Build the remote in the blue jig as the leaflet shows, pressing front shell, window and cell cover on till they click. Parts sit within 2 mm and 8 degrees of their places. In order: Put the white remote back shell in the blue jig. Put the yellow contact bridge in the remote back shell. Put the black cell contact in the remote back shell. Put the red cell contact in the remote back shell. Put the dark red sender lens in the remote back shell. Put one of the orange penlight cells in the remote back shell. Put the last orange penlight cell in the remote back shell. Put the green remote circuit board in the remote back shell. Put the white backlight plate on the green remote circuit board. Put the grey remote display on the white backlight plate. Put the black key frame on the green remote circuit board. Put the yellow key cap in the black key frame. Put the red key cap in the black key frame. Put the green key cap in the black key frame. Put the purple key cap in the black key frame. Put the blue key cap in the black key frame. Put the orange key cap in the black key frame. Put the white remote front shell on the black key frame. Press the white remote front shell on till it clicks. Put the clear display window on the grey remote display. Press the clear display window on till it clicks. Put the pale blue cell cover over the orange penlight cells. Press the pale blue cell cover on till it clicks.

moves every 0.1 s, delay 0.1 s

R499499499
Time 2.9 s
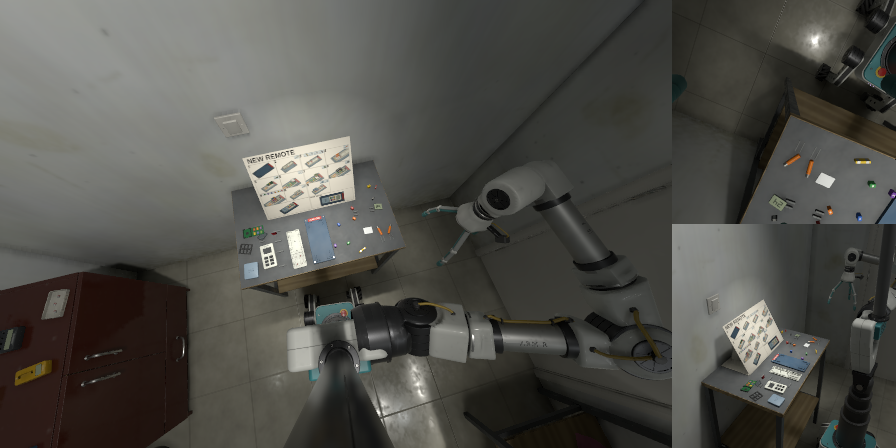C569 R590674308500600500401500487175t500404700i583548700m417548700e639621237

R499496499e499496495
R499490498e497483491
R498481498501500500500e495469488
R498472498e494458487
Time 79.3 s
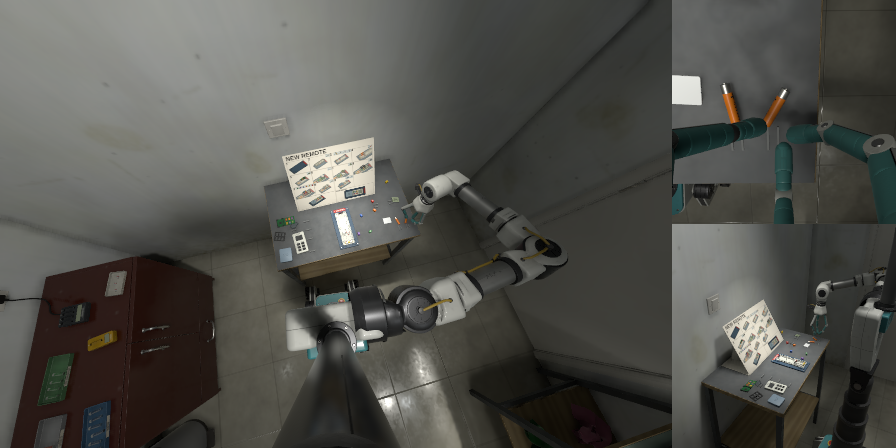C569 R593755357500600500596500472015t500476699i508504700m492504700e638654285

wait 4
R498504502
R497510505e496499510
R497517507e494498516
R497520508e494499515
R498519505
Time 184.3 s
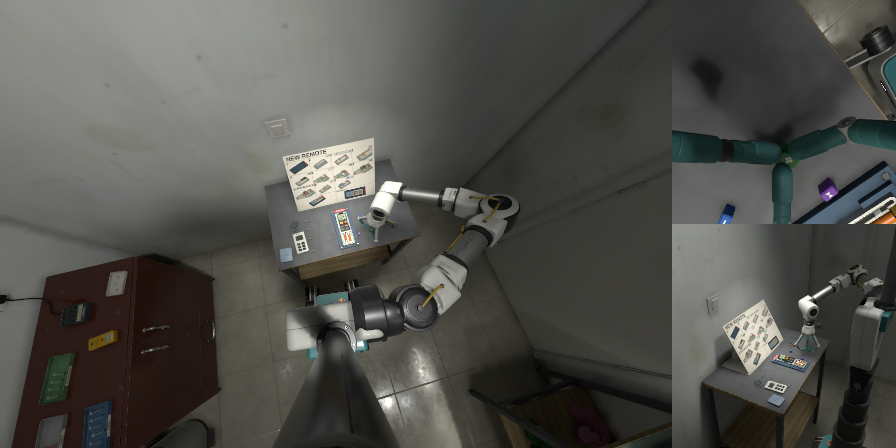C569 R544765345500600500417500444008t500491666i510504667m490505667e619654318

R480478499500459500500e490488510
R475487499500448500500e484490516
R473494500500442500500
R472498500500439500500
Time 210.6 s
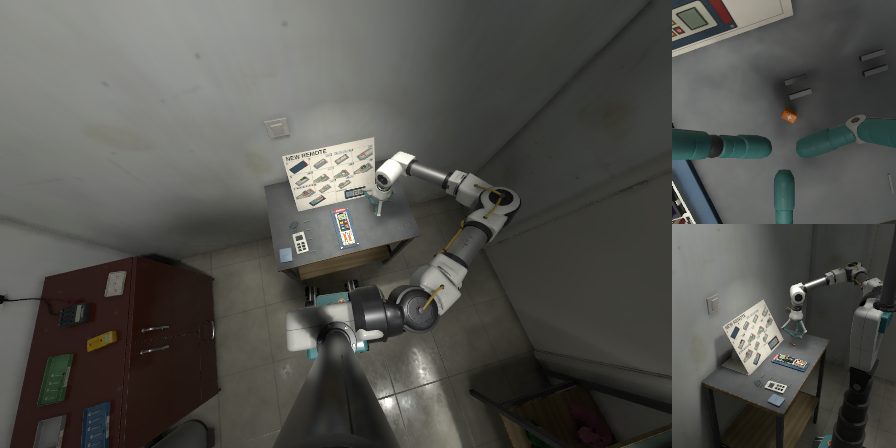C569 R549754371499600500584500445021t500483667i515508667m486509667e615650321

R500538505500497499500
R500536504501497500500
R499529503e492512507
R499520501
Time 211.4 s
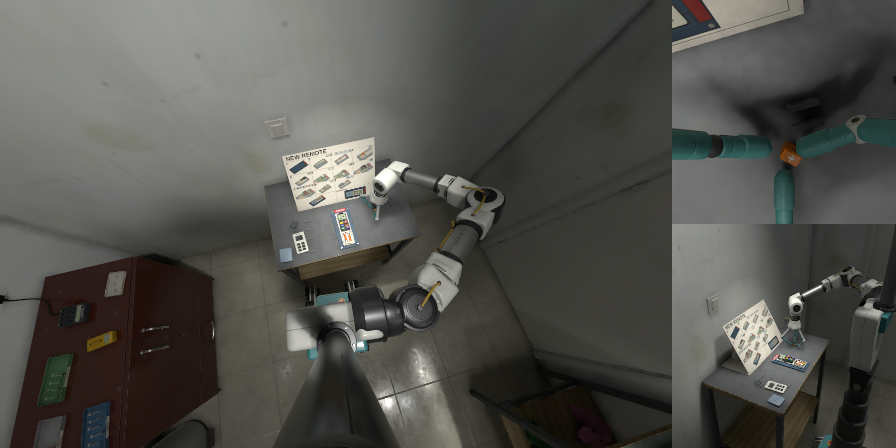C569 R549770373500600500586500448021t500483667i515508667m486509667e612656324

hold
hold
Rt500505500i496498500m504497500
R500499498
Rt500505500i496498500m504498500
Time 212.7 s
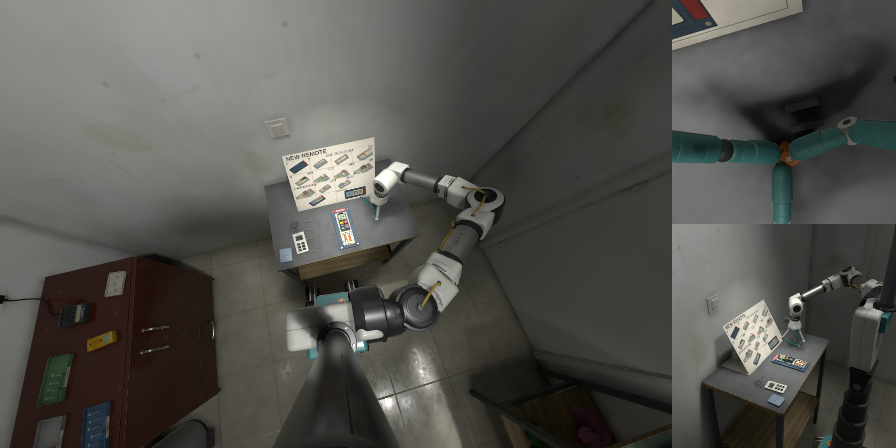C569 R550770373500600500586500448008t500491666i510505667m490504667e612656324

R499478499
R498473498500502500500
R493471495500512500500
R486472490499525499500
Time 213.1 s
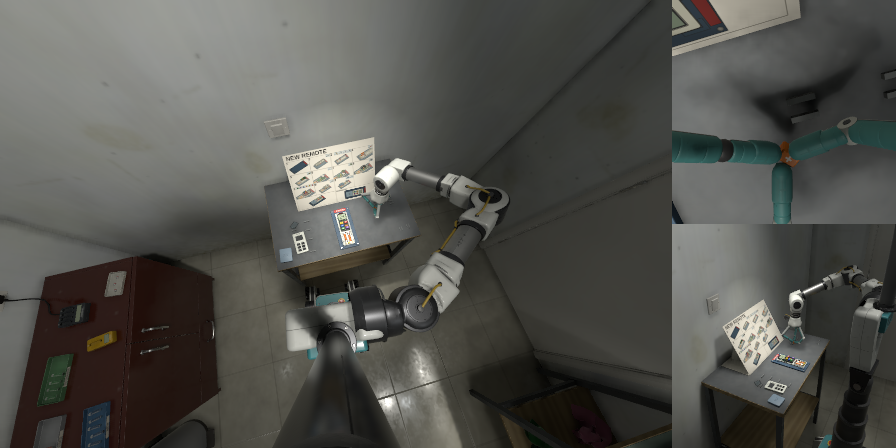C569 R549764373499600500585501447008t500491666i510505667m490504667e613654323

R478479486500540500500
R472488482500550500500e492494507
R469495480500556500500e490496509
R468498479499559500500e487498511
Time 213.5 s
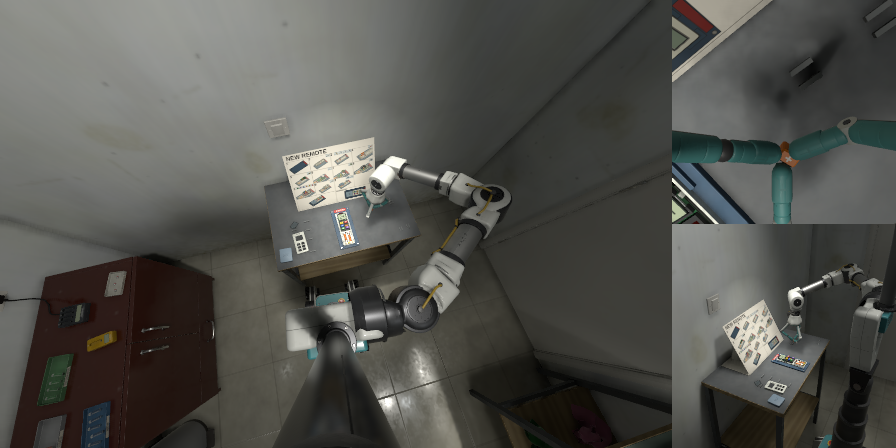C569 R542758368500600500549501413008t500491666i510505667m490504667e612651325

R467498479499560500500e486499512
R468498479500561500500
R467499479500561500500
R468499479500561500500
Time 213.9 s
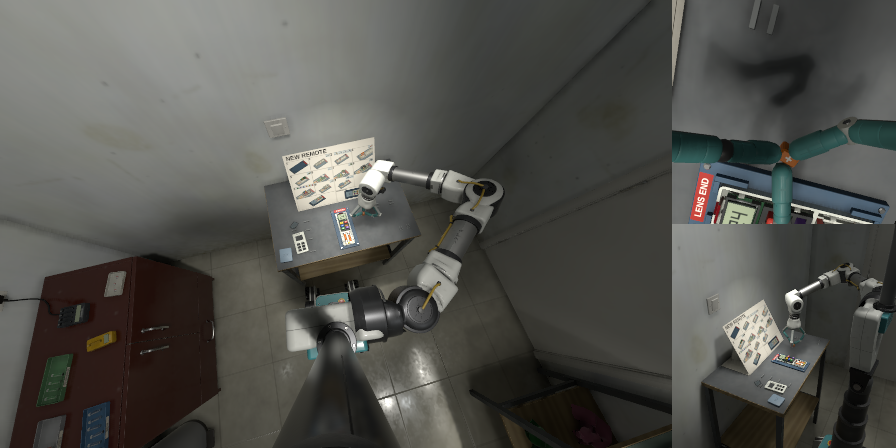C569 R533757362500600500493500400008t500491666i510505667m490504667e608650328

R467499479500561500500
R468499479500560500500e483502512
R470499480500557500500e481502512
R472499481499552500500e483500511
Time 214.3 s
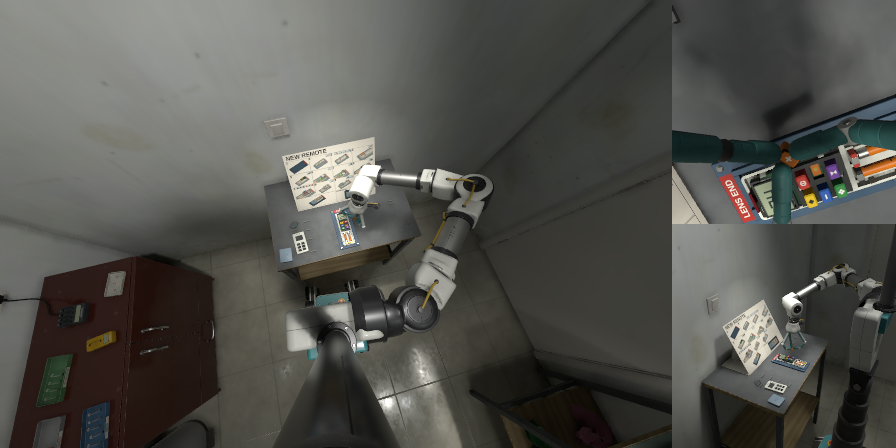C569 R523757356500600501433500426008t500491666i510505667m490504667e602651332

R476501484499544500500e486503509
R481503487500536500500
R487506491500524500500
R493508495
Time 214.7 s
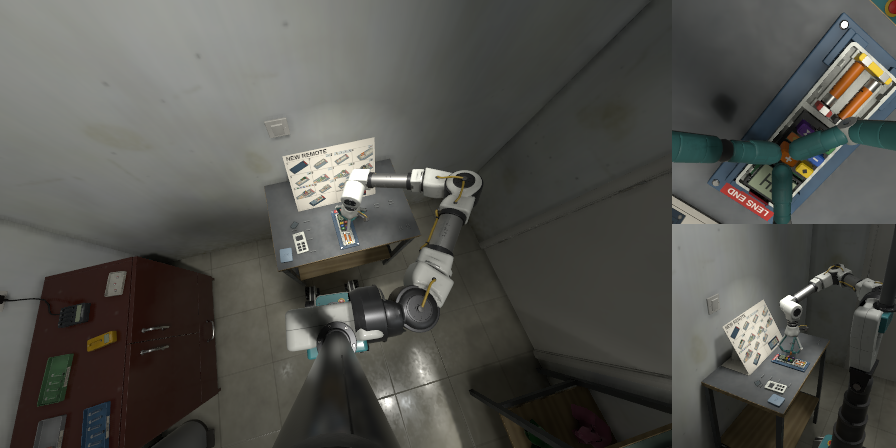C569 R516758351500600500406500465008t500491666i510505667m490504667e596651336

hold
R499504499
R499501499
hold
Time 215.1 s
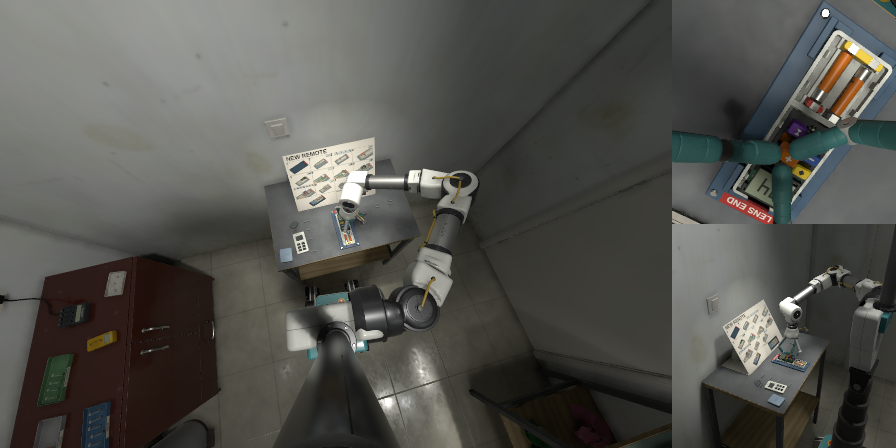C569 R515761351500600500404500472008t500491666i510505667m490504667e595653337

hold
R499501499
R499503499
R499505499
R499506499
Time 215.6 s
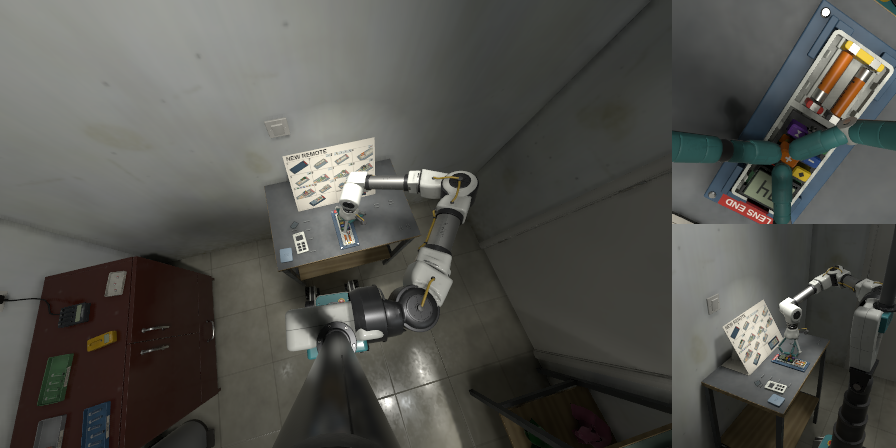C569 R515761351500600500404500472008t500491666i510505667m490504667e595653337

R499506499
R499505499
R499505499
R499504499
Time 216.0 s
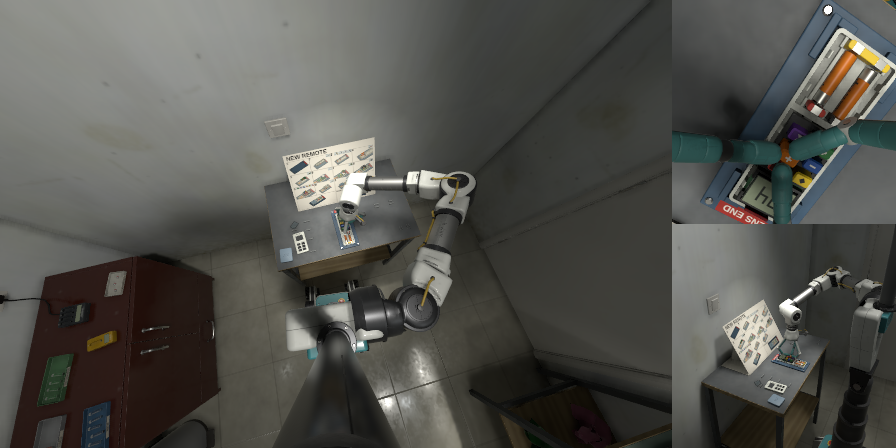C569 R515764351500600500404500472008t500491666i510505667m490504667e594655337

hold
hold
hold
hold
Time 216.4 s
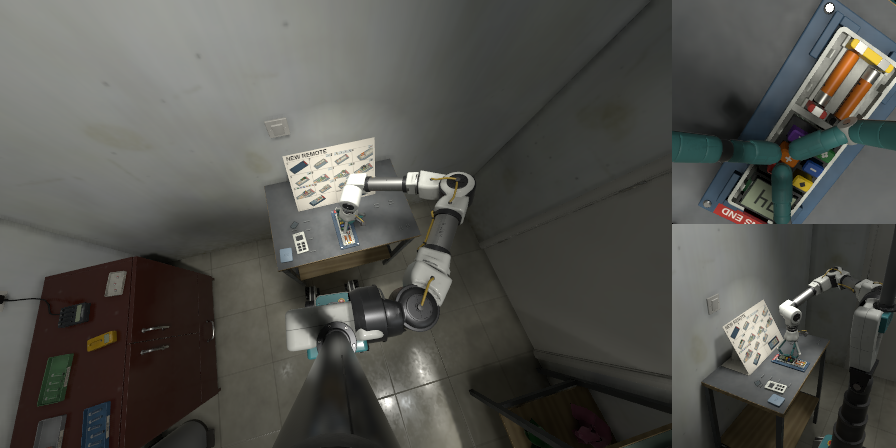C569 R515764351500600500404500472008t500491666i510505667m490504667e594655337

hold
hold
hold
hold
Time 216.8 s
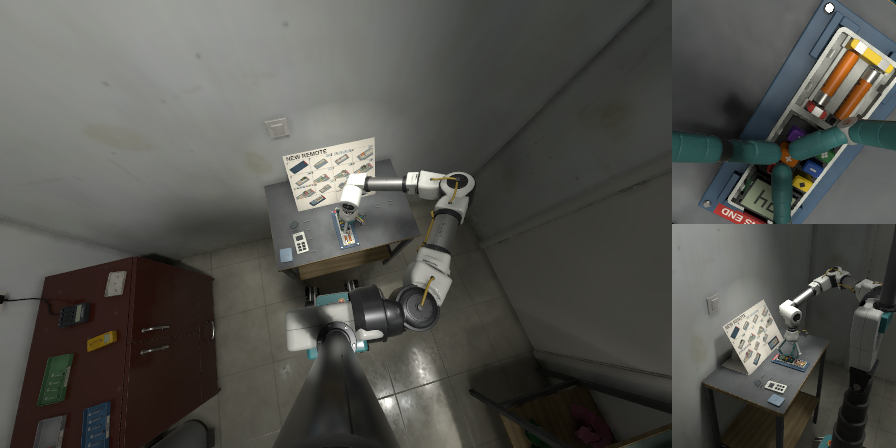C569 R515764351500600500404500472008t500491666i510505667m490504667e594655337

R499498499t500498500i499501499m501501499
R499497499t500496501i501502500m499502500
R499495499t500495501i502502500m498503500
R499492499
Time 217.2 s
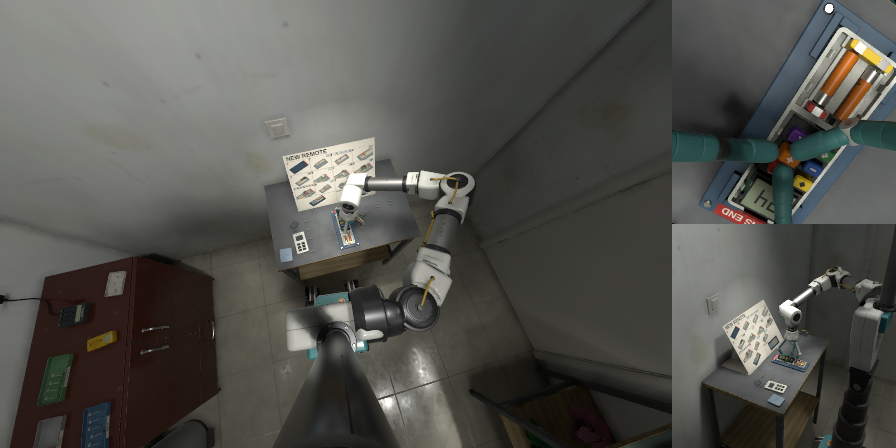C569 R515764351500600500404500472013t500487667i511507667m489506667e594655337

R499490499
R498489498
R497489498
R494490497
